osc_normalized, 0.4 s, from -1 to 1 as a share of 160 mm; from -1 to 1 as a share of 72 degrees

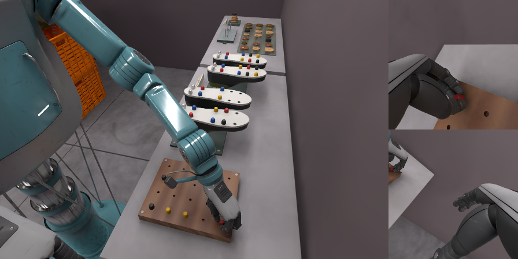R 407 -197 240, 0 0 -100, 100 0 0, 96, tips 15 -12 123, 21 106 124, 4 106 125. L 599 44 17, 0 0 -100, -91 42 0, 8, tips 16 -35 124, 24 -57 125, 6 -58 126. Base. Camera 627 -218 586, -26 68 -68, 94 34 -1

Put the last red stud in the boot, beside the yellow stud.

[0.000, 0.000, 0.000, 0.000, 0.000, 0.000, -1.00, 0.000, 0.000, 0.000, 0.000, 0.000, 0.000, 0.000, 0.000, 0.000, -0.033, 0.180, 0.266, 0.001, 0.000, 0.021, 1.00, 0.000, 0.000, 0.000, 0.000, 0.000, 0.000, 0.002, 0.006, -0.007, 0.000, 0.000, 0.000]
